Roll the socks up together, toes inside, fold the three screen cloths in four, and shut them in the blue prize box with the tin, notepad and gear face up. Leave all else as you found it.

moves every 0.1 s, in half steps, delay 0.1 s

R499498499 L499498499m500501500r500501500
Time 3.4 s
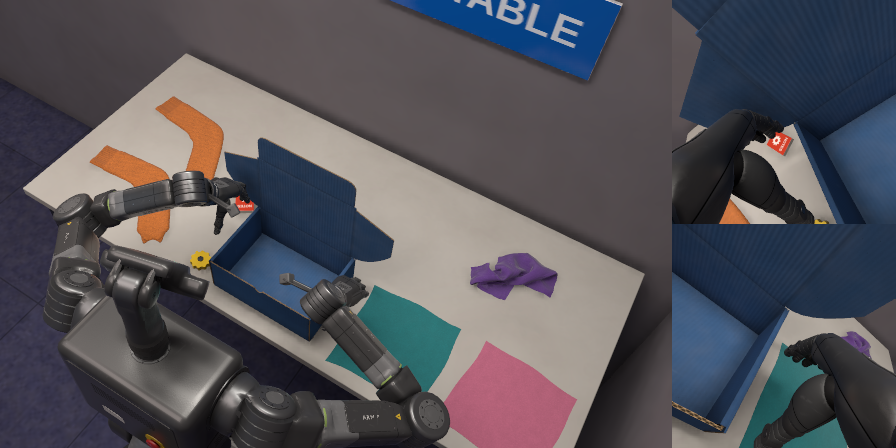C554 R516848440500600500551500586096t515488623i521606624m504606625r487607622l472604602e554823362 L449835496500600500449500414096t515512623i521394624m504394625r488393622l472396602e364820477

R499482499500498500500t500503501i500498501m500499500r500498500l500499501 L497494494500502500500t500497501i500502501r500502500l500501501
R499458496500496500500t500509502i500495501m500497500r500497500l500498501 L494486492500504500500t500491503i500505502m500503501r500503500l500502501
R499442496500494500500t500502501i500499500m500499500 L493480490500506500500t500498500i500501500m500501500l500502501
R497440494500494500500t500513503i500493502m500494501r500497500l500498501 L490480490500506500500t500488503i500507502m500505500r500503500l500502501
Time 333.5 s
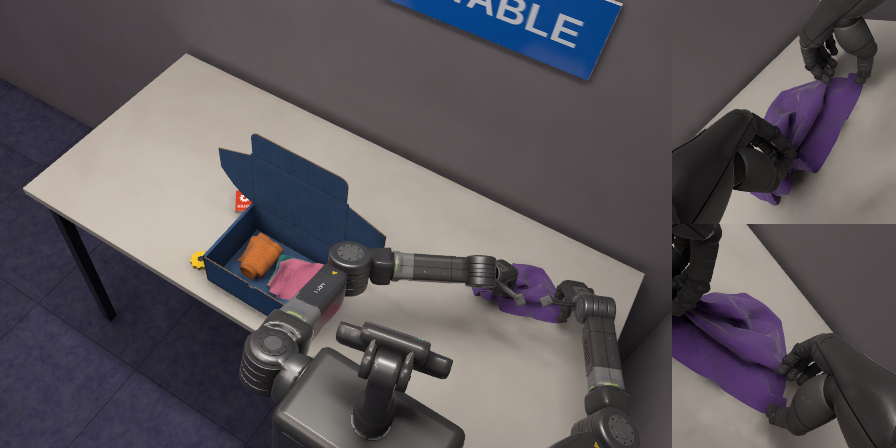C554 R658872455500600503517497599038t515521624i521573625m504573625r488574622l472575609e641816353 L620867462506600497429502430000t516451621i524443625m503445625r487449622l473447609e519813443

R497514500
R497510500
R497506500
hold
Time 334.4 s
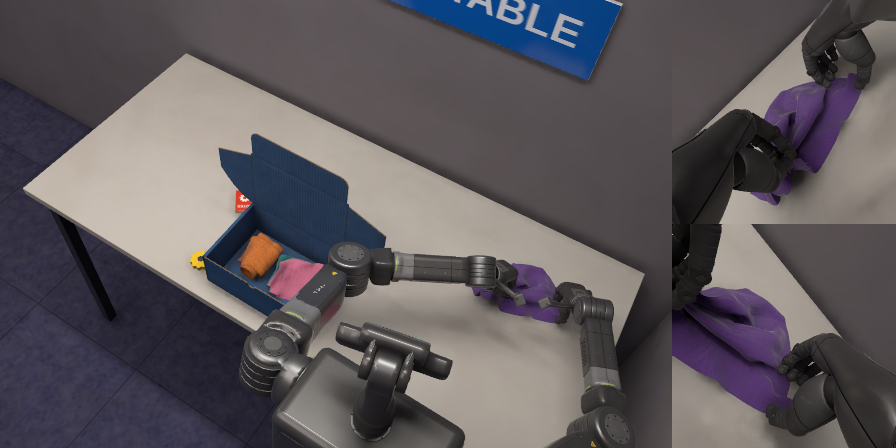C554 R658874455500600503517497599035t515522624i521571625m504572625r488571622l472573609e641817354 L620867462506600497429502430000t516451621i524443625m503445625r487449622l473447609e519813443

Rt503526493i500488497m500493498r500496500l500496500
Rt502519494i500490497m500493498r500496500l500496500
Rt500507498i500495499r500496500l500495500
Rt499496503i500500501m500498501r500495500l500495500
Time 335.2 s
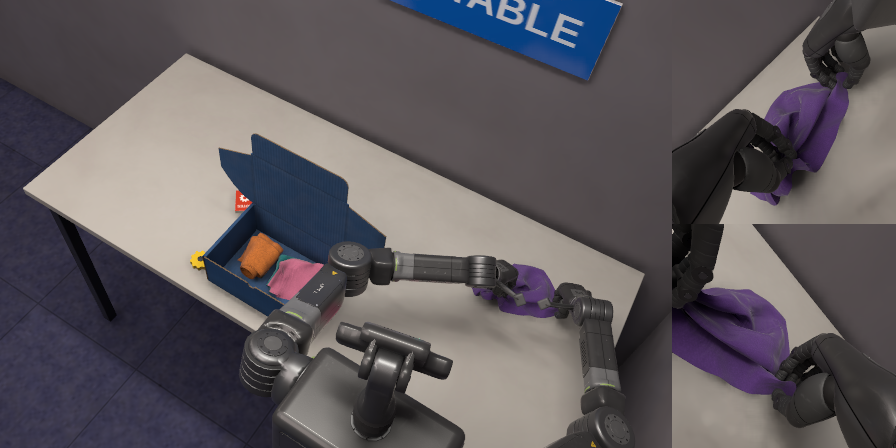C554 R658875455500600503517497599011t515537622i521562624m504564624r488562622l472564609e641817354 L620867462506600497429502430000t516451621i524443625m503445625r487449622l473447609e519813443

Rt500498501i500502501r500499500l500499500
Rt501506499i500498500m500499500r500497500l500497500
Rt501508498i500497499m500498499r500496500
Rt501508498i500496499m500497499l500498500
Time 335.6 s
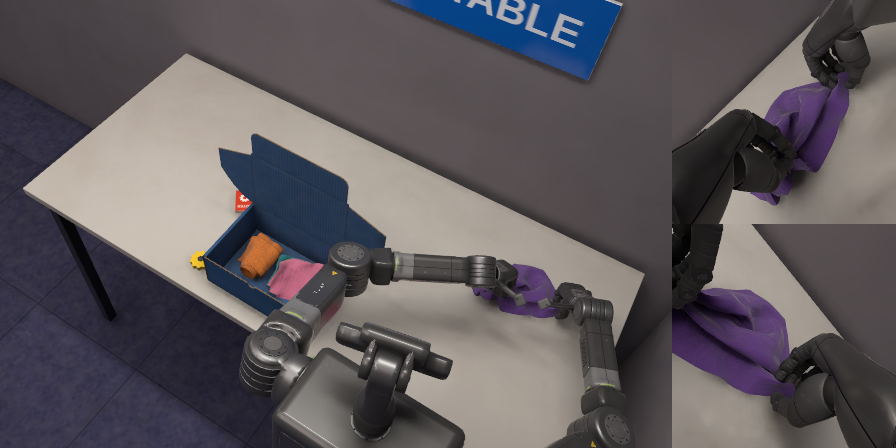C554 R658875455500600503517497599008t516539622i521561625m504563625r488560621l473562609e641817354 L620867462506600497429502430000t516451621i524443625m503445625r487449622l473447609e519813443

Rt501511496i500494498m500496499
Rt501513495i499492498m500495499r500499500l500499500
Rt502519491i499488496m500494498r500498500l500499500
Rt502519490i499487495m500494498l500498500
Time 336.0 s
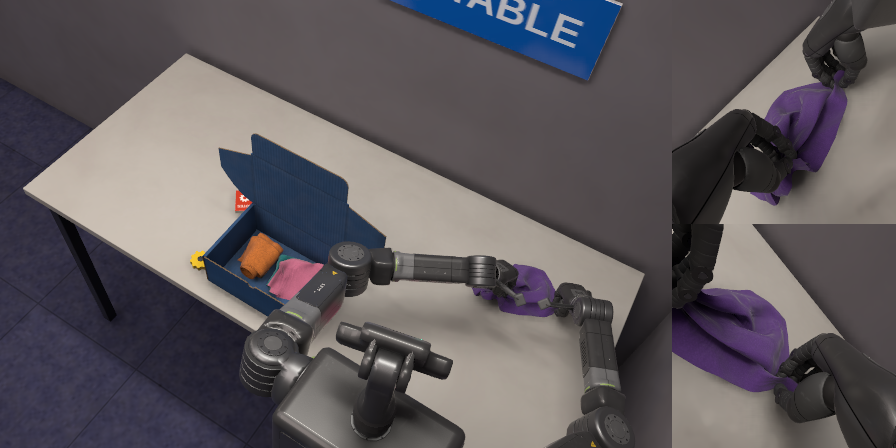C554 R658875455500600503517497599000t516546620i521558624m504558623r488559622l472561609e641817354 L620867462506600497429502430000t516451621i524443625m503445625r487449622l473447609e519813443

Rt503519490r500498500l500498500
Rt503519490i500486494m500495498r500498500l500498500
Rt503519490i500485494m501495498l500498500
Rt503519490
Rm501494498r500499500
Rt503519490m500494498
Rr500499500l500499500
Ri498484494
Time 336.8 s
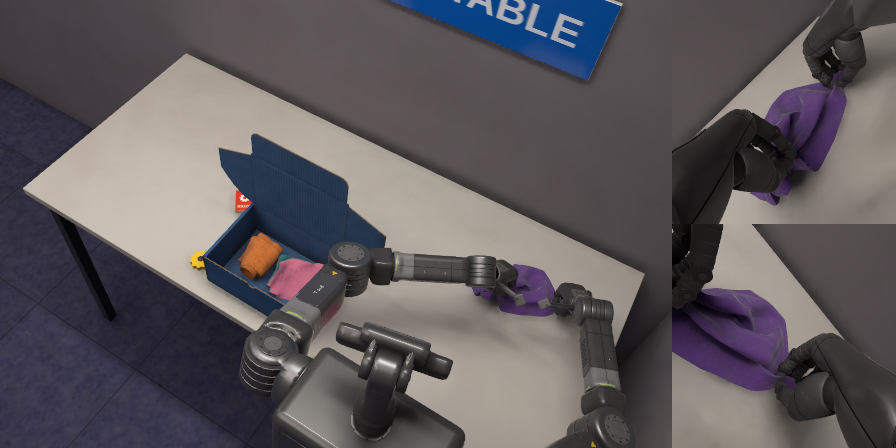C554 R658875455500600503517497599000t516548620i522558625m504556624r488555622l472557609e641817354 L620867462506600497429502430000t516451621i524443625m503445625r487449622l473447609e519813443

Rt503519490m500494498r500499500
hold
Rt503520490r500499500l500499500
Rm501493497r500499500
Ri497483493
R497496497t503520489
R499488496
R500480494
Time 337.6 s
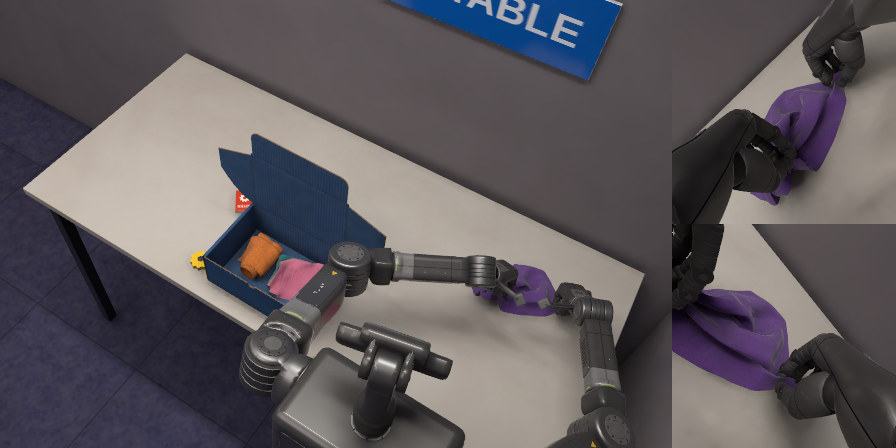C554 R658874455500600503517497599000t515548620i520559625m504556624r488553622l472556609e641817353 L620867462506600497429502430000t516451621i524443625m503445625r487449622l473447609e519813443

R499476496i500482493
R499476496
R500476494
R500476494t504521489r500499500l500499500
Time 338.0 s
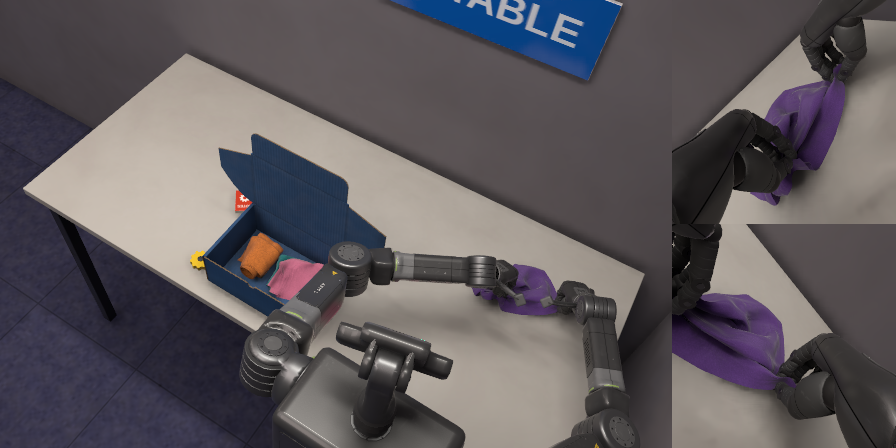C554 R659870454500600503517497599000t515548620i520559625m504556624r488553622l472556609e642815352 L620867462506600497429502430000t516451621i524443625m503445625r487449622l473447609e519813443

R497478494
R499482496
Ri499481493m500492497
hold
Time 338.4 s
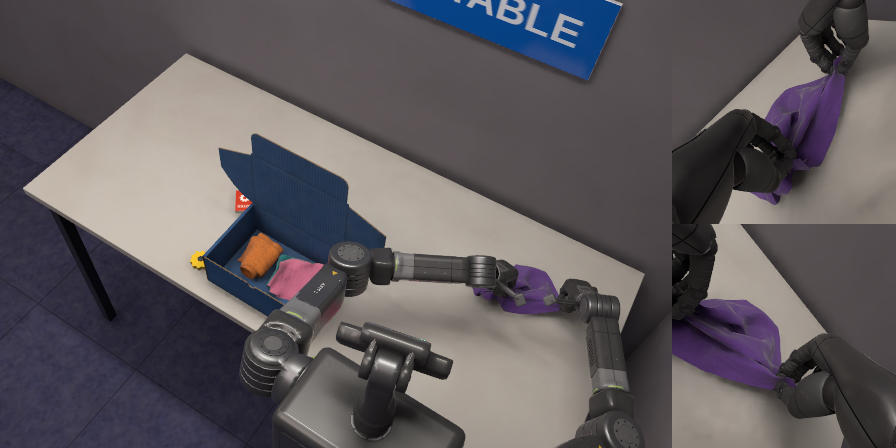C554 R659867453500600503517497599000t515548621i520559625m504556625r488553622l472555609e643814351 L620867462506600497429502430000t516451621i524443625m503445625r487449622l473447609e519813443

hold
Rt504522488i500481492m501492496r500499500l500499500
R497494500 L497494500
R497480500500498500500 L497482506501498501500
R494466500501494499500 L496466513503494500500
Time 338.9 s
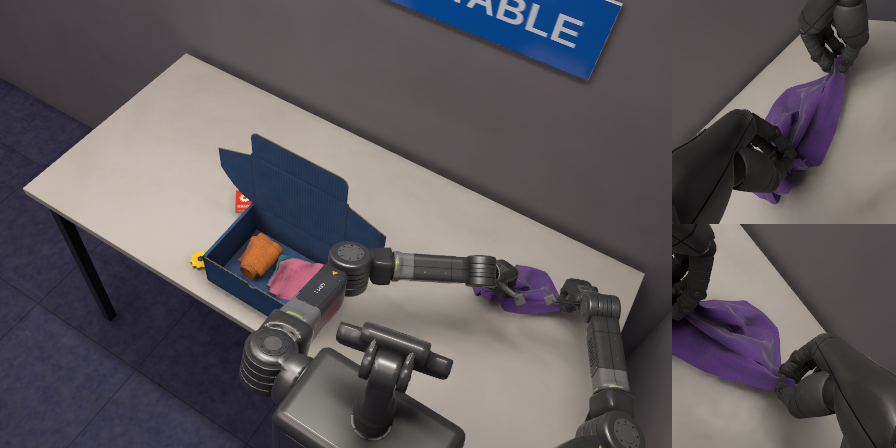C554 R659866453500600503516497599000t515548621i520559626m504555625r488552622l472554609e643813351 L619866463506600497429502429000t516451621i524443625m503445625r487449622l473447609e519812444

R494458500501492499500 L494456514504492501500
R494456503501492499500 L494454514504492501500
R493454504501494501500i500481492 L496456513504494501500
R493454501500494500500 L496456513504494501500
